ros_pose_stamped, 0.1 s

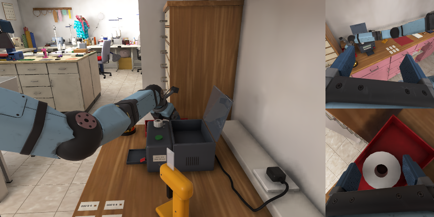R 863 -243 47, 57 9 -82, 14 -99 -1, 87. L 398 104 422, 26 -96 -11, -95 -24 -20, 94. Camera 230 -803 429, 68 63 -36, 68 -74 -2
right_pose: {position: {x: 0.8633, y: -0.2431, z: 0.0466}, orientation: {x: -0.951, y: -0.066, z: -0.300, w: 0.025}}
right_gripper: {position: 0.0870}
left_pose: {position: {x: 0.3983, y: 0.1043, z: 0.4215}, orientation: {x: 0.543, y: -0.510, z: 0.569, w: 0.348}}
left_gripper: {position: 0.0940}

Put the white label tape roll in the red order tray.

right_pose: {position: {x: 0.8576, y: -0.2408, z: 0.0796}, orientation: {x: -0.951, y: -0.066, z: -0.300, w: 0.025}}
left_pose: {position: {x: 0.3980, y: 0.1042, z: 0.4216}, orientation: {x: 0.543, y: -0.510, z: 0.569, w: 0.348}}
